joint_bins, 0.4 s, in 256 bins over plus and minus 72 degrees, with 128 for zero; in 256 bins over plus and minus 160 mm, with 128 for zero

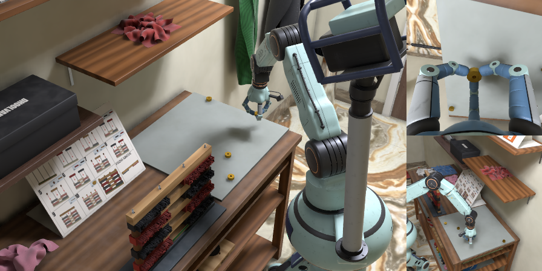R joints 66 44 89 10 43 -116, 209 -520 83, 1 -1 -100, 74 67 0, 20, tips 0 -19 132, 16 9 132, -14 8 132. Torso joints 285. Base. Camera 183 1177 1289, 12 -78 -61, -99 -14 -1

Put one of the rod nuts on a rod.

114 107 147 126 129 111 9 128 128 128 128 128 128 128 128 128 128 128 128 128
